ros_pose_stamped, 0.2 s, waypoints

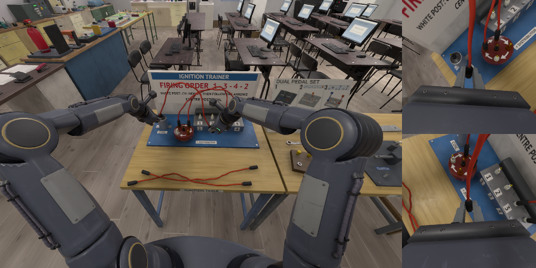R 608 -1 959, 35 44 -83, 91 -37 19, 16. L 642 281 976, 61 -18 -77, -63 -70 -33, 16. Base. Head 5 45. Camera 54 7 1470, 70 6 -71, 8 -100 0
right_pose: {position: {x: 0.6075, y: -0.0009, z: 0.9586}, orientation: {x: -0.779, y: -0.554, z: -0.282, w: 0.080}}
right_gripper: {position: 0.0161}
left_pose: {position: {x: 0.6424, y: 0.2809, z: 0.9758}, orientation: {x: -0.860, y: 0.383, z: -0.335, w: 0.043}}
left_gripper: {position: 0.0162}
base: {forward: 0.0000, left: 0.0000, turn_left: 0.000}
head: {pan: 0.084, tilt: 0.784}

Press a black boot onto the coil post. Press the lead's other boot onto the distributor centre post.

right_pose: {position: {x: 0.6171, y: 0.0349, z: 0.9638}, orientation: {x: -0.786, y: -0.512, z: -0.327, w: 0.113}}
right_gripper: {position: 0.0001}
left_pose: {position: {x: 0.6619, y: 0.2926, z: 0.9839}, orientation: {x: -0.869, y: 0.316, z: -0.380, w: 0.021}}
left_gripper: {position: 0.0002}
base: {forward: -0.0001, left: -0.0002, turn_left: 0.000}
